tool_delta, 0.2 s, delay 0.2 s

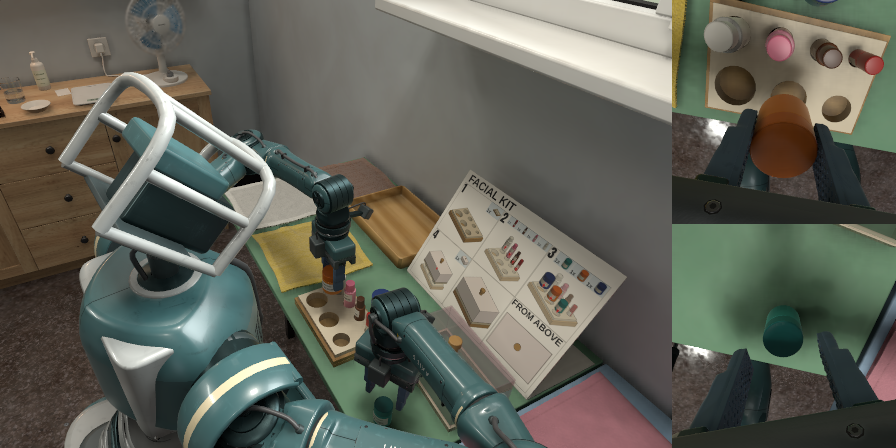R 94 742 509, 0 100 0, 82 0 -58, 51. L -2 679 744, 0 100 1, 43 1 -90, 42. Base. Camera 823, 0 59 81, 100 -1 0

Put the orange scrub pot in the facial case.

R500500500 L487508558500500497496 B500500500
